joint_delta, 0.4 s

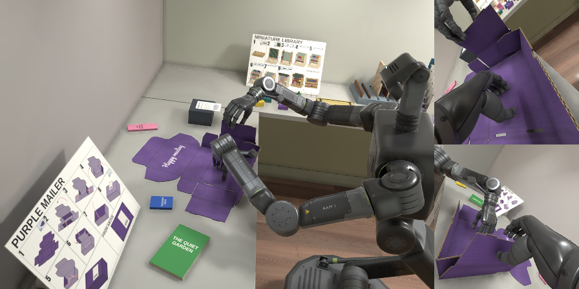R joints 67 36 -35 85 98 -63 -39, 608 -120 923, 20 46 -87, 35 80 50, 43, tips 16 18 125, 21 76 125, 4 76 125, -12 76 121, -28 79 109. L joints 72 17 -48 71 76 -78 -39, 595 32 797, 0 -1 -100, -21 98 -1, 43, tips 15 -17 124, 21 -76 126, 4 -75 125, -12 -77 122, -28 -78 110. Torso joints 177. Base. Camera 367 1104 1658, 20 -81 -56, -95 -30 9

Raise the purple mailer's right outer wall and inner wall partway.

R503544546462555439446499t500501500i500500500m500500500r500500501l500500500 L501506500514491497530501t500500500i500498500m500500500r500500500l500500500 B500500500
